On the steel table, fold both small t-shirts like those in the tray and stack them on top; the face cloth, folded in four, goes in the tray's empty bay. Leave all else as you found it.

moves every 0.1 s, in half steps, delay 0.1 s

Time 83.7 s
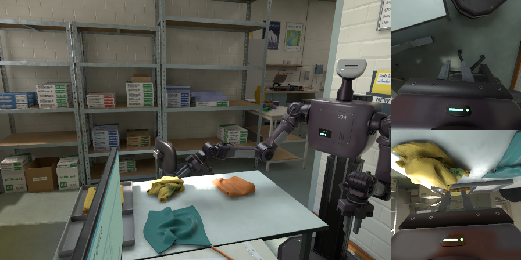C514 R478641555424562479526500403026e603621599 L654658466500600500600500494026e720637519

R499504498500500500516
R497508499
R494514500
R487518500
R485522501
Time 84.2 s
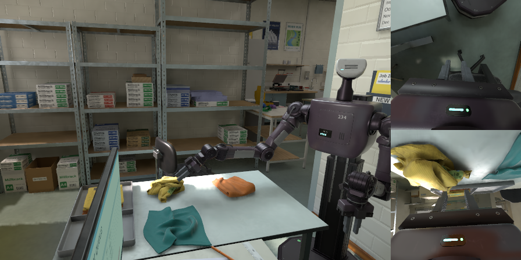C514 R476645555424562480526500403042e602619598 L654658465500600500600500494026e720637519

R487524498500502500500
R487524498
R487520498
R489518498
R490518497
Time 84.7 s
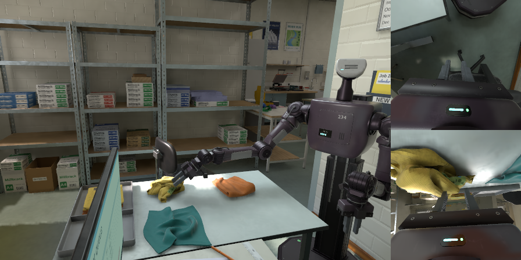C514 R471652554424562480525500403042e599616597 L654658465500600500600500494026e720637519

R493516498
R493514498
R495508498
R499504498
hold
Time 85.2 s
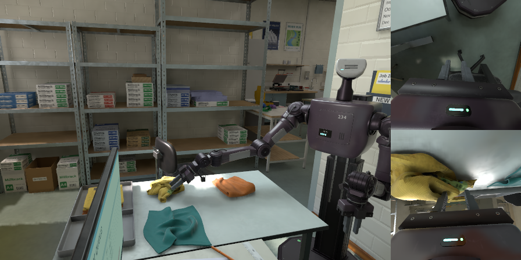C514 R469656553424562480525500403042e596613595 L654658465500600500600500494026e720637519

hold
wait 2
R501500502500500500497
R499502503
R497502503
R499502503500500500497
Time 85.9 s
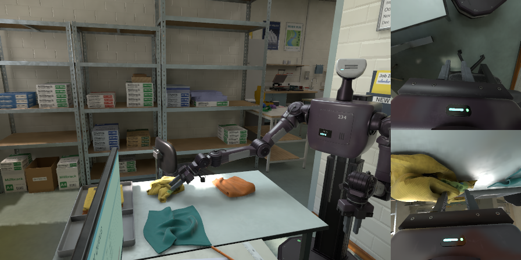C514 R468656554424562480525500403040e595612595 L654658465500600500600500494026e720637519

R501500502
R502498499500500500497
hold
R504496501501500502497
hold
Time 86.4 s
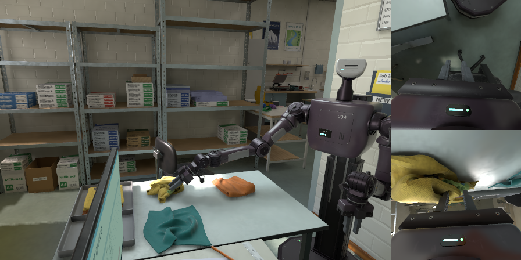C514 R467657554424562480525500403031e595612594 L654658465500600500600500494026e720637519

R504498501500500500497
R502496499
R502496499500500500497
hold
R504498501500500500497
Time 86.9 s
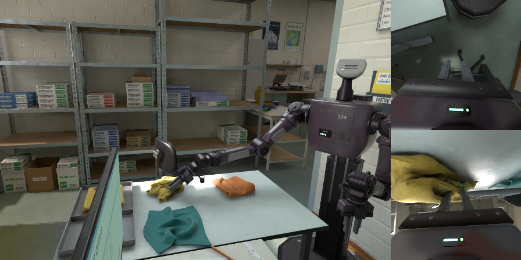C514 R467657554424562480525500403025e595612594 L654658465500600500600500494026e720637519

hold
R503496501498500501497
hold
R504498501500500500497
hold
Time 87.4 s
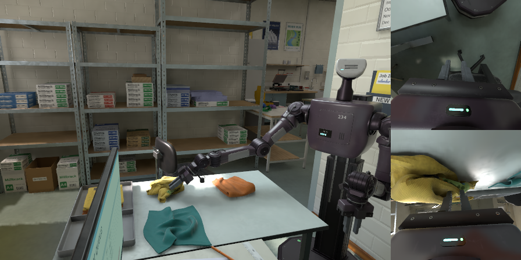C514 R467657554424562480525500403016e595612594 L654658466500600500600500494026e720637519

R504496499500500500497
R502496499
R503496501500500500497
hold
R503496501501500502497
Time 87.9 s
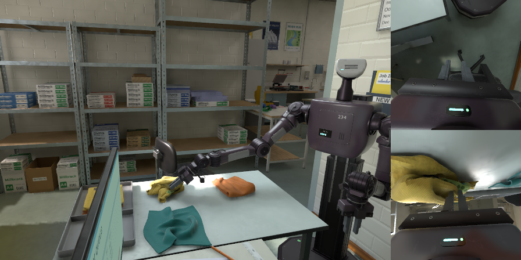C514 R467657554424562480525500403010e595612594 L654658465500600500600500494026e720637519

hold
R503498501500500500497
hold
hold
hold
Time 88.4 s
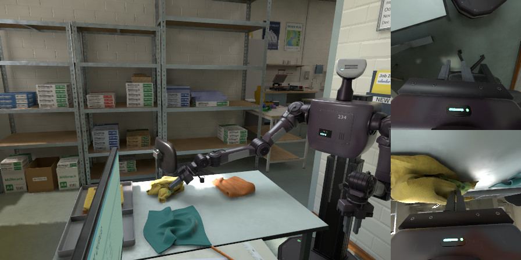C514 R467657554424562480525500403003e595612594 L654658466500600500600500494026e720637519

hold
R504494501
R504492501
R504490499
R504486499
R504480499499500503500
R504476501
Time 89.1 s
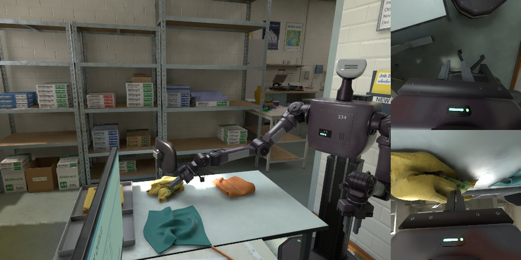C514 R467655554424561480525500403003e595612595 L654658465500600500600500494026e720637519

R506472500
R508466499501500502500
R509460501
R509454501499500503500
R511446500498500505500
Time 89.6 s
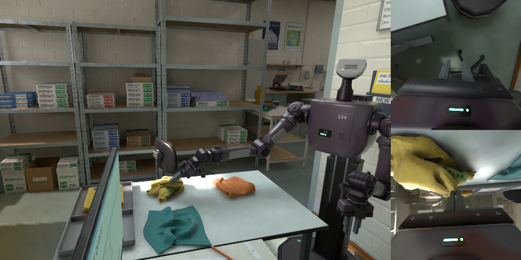C514 R468648554423560480525500403003e597614596 L654658466500600500600500494026e720637519

R513440500498500505500
R516434503498500507500
R519430506498500507500
R520426508498500507500
R522422507498500507500
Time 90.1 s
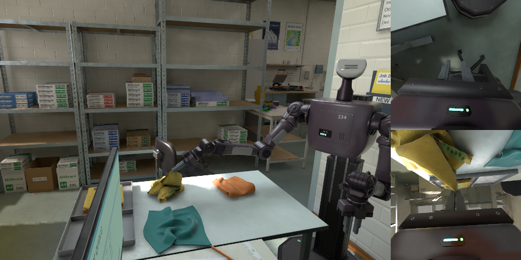C514 R472629555419555479525499403003e600618599 L654658466500600500600500494026e720637519

R524420508498500507500
R527420509498500507500
R525418510499500509500
R524418506499500509500
R522418507499500509500
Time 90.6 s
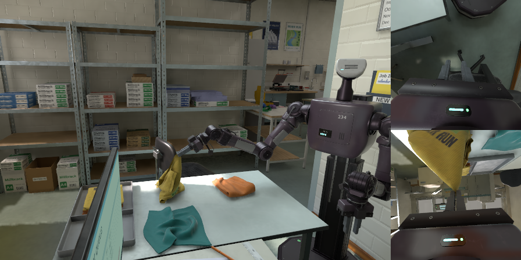C514 R478607557416549478525500403003e601619600 L654658466500600500600500494026e720637519

R522416507497500510500
R521416505497500510500
R521416505497500510500
R519414506496500512500
R519412506496500512500
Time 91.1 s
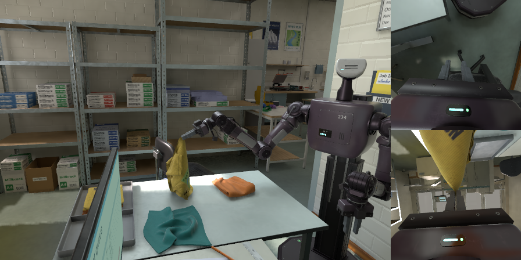C514 R483587558412542477525500403003e599617600 L654658465500600500600500494026e720637519

R519412506498500511500
R521412505498500511500
R523412504496500512500
R522410503496500512500
R522412503498500511500
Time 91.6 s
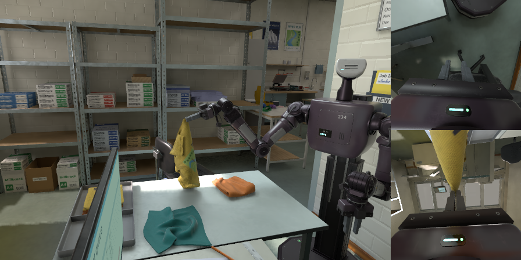C514 R489561560408530476525500403003e594611597 L654658465500600500600500494026e720637519

R524412502498500511500
R523412500497500510500
R524412502497500510500
R524420502497500510500
R522426501497500510500
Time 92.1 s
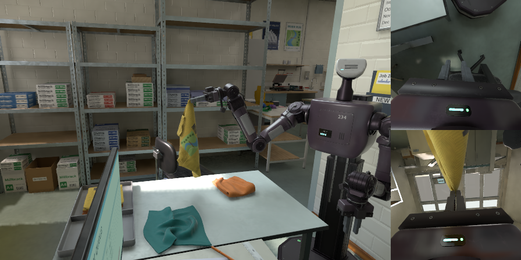C514 R494537560405520475525500403003e587603595 L654658465500600500600500494026e720637519

R520432501497500510500
R519440500499500509500
R517450500498500507500
R515456501498500505500
R513464500
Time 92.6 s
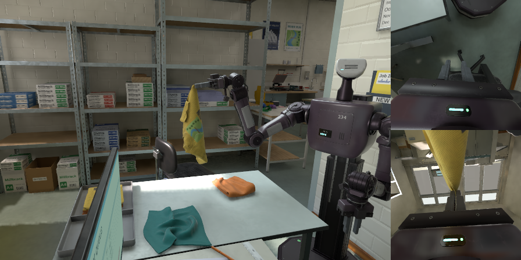C514 R498522560404513475525500403003e584597594 L654658465500600500600500494026e720637519

R510472498499500504500
R508480499
R506486500
hold
hold
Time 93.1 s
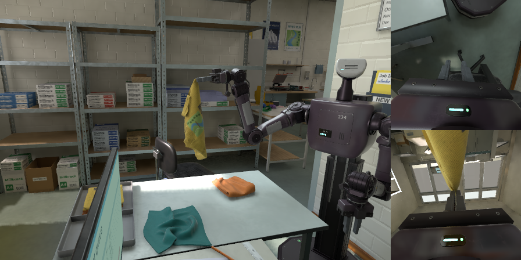C514 R500516560404511475525500403003e582593593 L654658465500600500600500494026e720637519

R504498501
hold
hold
hold
hold
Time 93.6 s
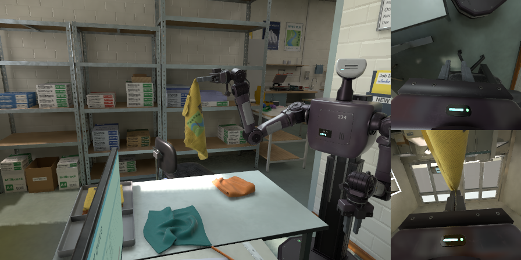C514 R500516560404511475525500403003e582593593 L654658465500600500600500494026e720637519

R504498499
hold
R504498501
hold
hold
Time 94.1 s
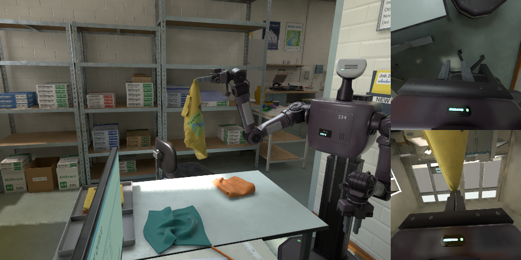C514 R500516560404511475525500403003e582593593 L654658465500600500600500494026e720637519

hold
hold
hold
hold
hold
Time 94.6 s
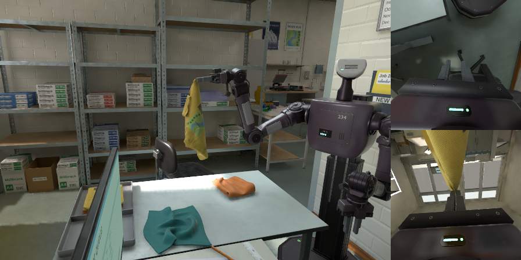C514 R500516560404511475525500403003e582593593 L654658465500600500600500494026e720637519

hold
hold
hold
hold
hold
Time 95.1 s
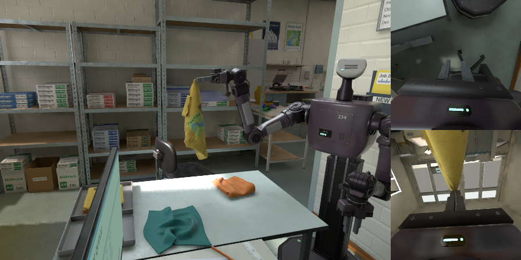C514 R500516560404511475525500403003e582593593 L654658465500600500600500494026e720637519

hold
hold
L501494502499506503540
L498486505495512504540
L492476507489518506540
L490468508488526509540
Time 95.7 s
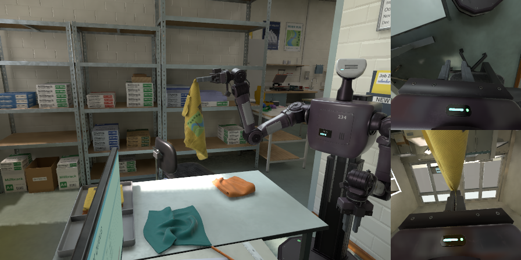C514 R500516560404511475525500403003e582593593 L653656466498600497599502488032e720637519

L489464510487530511540
L487462511487530511540
L487462511486528509540
L489466510488526509528
L493474509490522508500
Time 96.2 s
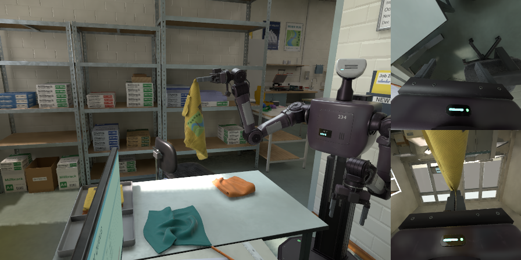C514 R500516560404511475525500403003e582593593 L649645469485598486591508458110e722637522

L494482506494514506500
L499490503497508503500
hold
L502500499
hold
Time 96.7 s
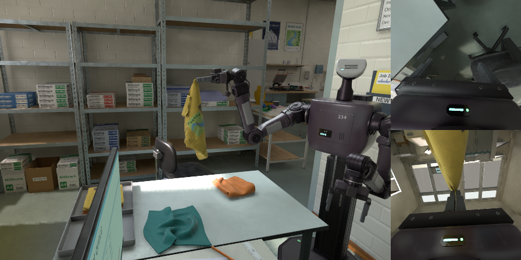C514 R500516560404511475525500403003e582593593 L648642470481597484587509451110e722637523

hold
hold
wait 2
R504490499e500492500 L504492499e496492499
R504474499e500478500 L504476499e496478499
R504462501e501464502 L503464501e495464498
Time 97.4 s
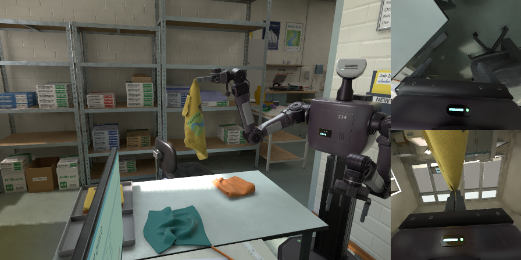C514 R500515560404511475525500403003e582591593 L648641470481597484587509452110e722634523

R505458502e501462502 L503462501e497460499
R504468501e501470502 L503470501e497468499
R504484499e501486502 L503484501e497484497
Re499496503 L502496499
hold
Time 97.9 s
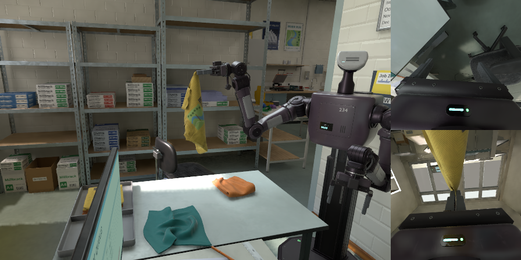C514 R500507560404511475525500403003e582585593 L648634470481597484587509452110e722628523

hold
hold
hold
hold
hold
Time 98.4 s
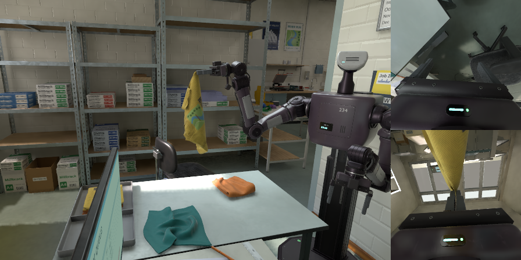C514 R500507560404511475525500403003e582584593 L648634470481597484587509452110e722628523

hold
B500499496
B500498487
B499497476
B499496466
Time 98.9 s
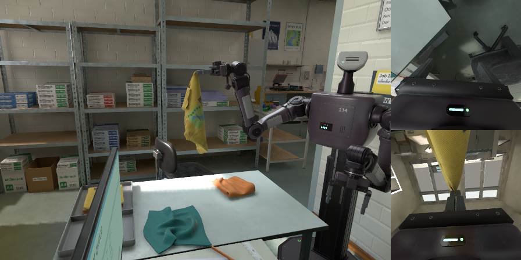C514 R500507563403511477523500403003e582584596 L646634471481597485586509450110e721628523

B499494457
B498493448
B498492440
B498491434
B498490429
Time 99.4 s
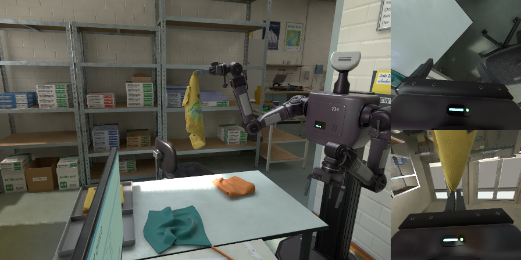C514 R500507602401511494506500400003e587584619 L627634485478597488576509436110e710628523

B497490425
B497489423
B497489423
B498490424
B498491426
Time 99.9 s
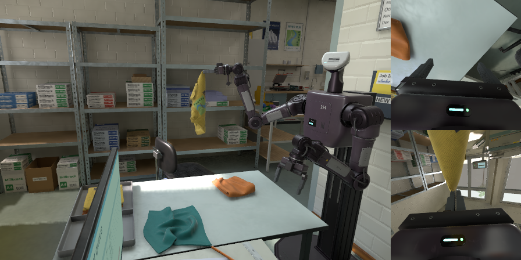C514 R514507664403511523477500403003e602584655 L603634515476597495554509417110e692628527

B498491430
B498491436
B498492443
B498493450
B499494459
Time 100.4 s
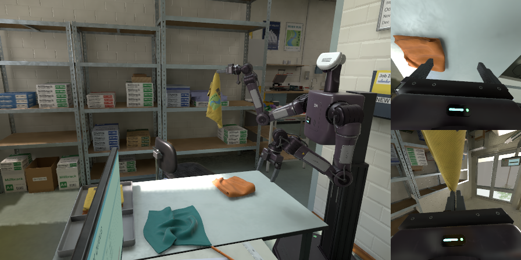C514 R544507717413511549451500413003e627584685 L588634549476597502529509405110e677628537

B499496468
B499497479
B500499490
hold
L501500497
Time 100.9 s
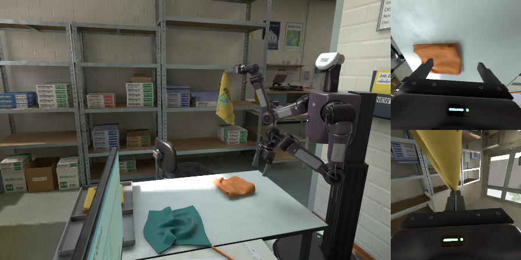C514 R556507731418511556444500417003e635584691 L585634561476597504521509403110e673628540

hold
hold
hold
hold
hold
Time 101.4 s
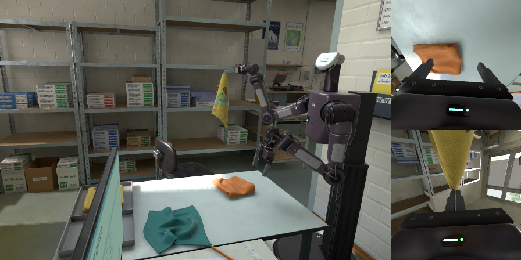C514 R556507731418511556444500417003e635584691 L585634560476597504521509403110e673628539

hold
hold
hold
hold
hold
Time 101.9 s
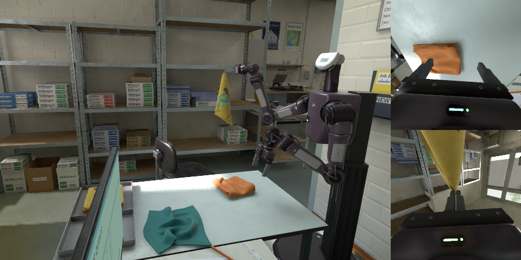C514 R556507731418511556444500417003e635584691 L585634560476597504521509403110e673628539

hold
hold
hold
hold
hold
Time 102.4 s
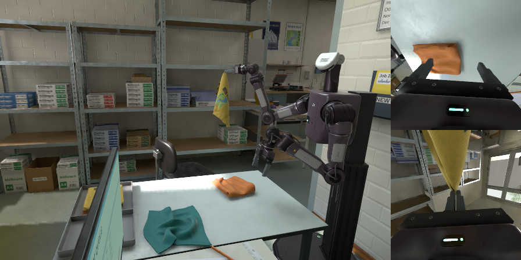C514 R556507731418511556444500417003e635584691 L585634560476597504521509403110e673628540

hold
hold
hold
hold
hold
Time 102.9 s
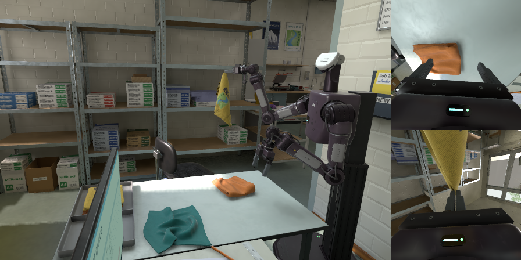C514 R556507731418511556444500417003e635584691 L585634560476597504521509403110e673628540

hold
hold
hold
hold
hold
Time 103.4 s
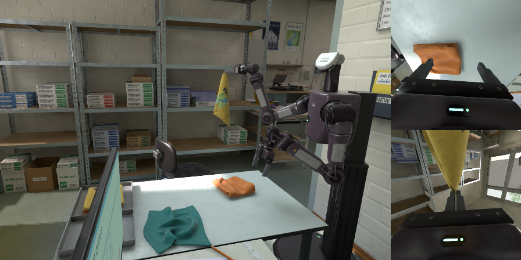C514 R556507731418511556444500417003e635584691 L585634560476597504521509403110e673628540

hold
hold
hold
hold
hold
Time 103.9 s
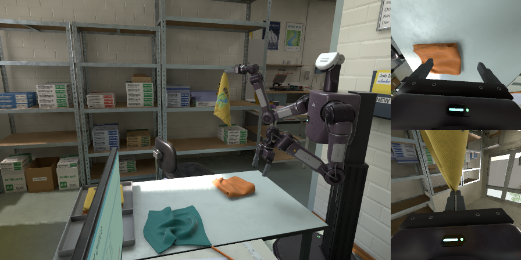C514 R556507731418511556444500417003e635584691 L585634560476597504521509403110e673628540

hold
hold
hold
hold
hold
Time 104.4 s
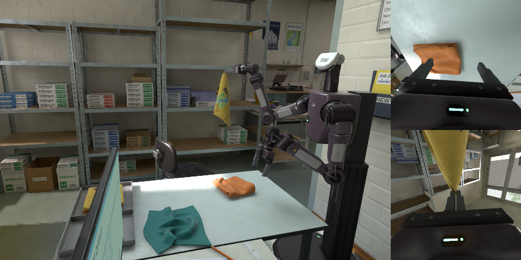C514 R556507731418511556444500417003e635584691 L585634560476597504521509403110e673628540

hold
hold
hold
hold
hold
